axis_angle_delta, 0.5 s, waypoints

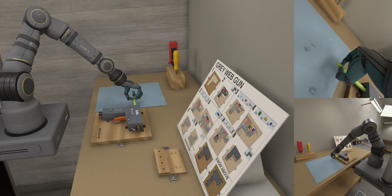R 473 223 26, 4 0 -100, 100 3 4, 2, tips 15 28 91, 15 47 92, 5 38 53. Base. Camera 455 -858 535, 6 91 -42, 99 -10 -6

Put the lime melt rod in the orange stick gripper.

position: 0.1 -5.7 0.1; rotation: -0.48 0.86 0.18 0.1; gripper: 0.0; thumb: 0.0 0.5 -0.2; index: 0.1 -0.5 -0.2; middle: 0.0 0.0 0.0
base: 0.0 0.0 0.0
